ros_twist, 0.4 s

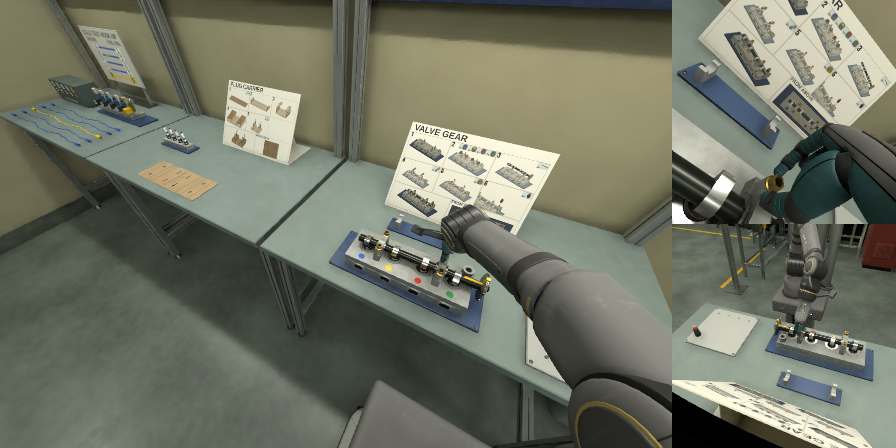R 478 142 104, -2 0 -100, 99 -17 -2, 10, tips 12 24 104, 14 54 105, 6 38 53. Base. Camera 10 199 596, 62 34 -71, 49 -87 0

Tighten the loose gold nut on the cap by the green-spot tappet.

twist: {linear: {x: 0.000, y: -0.001, z: 0.002}, angular: {x: 0.01, y: 0.01, z: 1.38}}
gripper: {position: 0.011}
thumb: {thumb_x: 0.000, thumb_y: -0.003, thumb_z: 0.000}
index: {index_x: 0.000, index_y: 0.000, index_z: 0.000}
middle: {middle_x: 0.000, middle_y: 0.000, middle_z: 0.012}
cmd_vel: {linear: {x: 0.000, y: 0.000}, angular: {z: 0.000}}
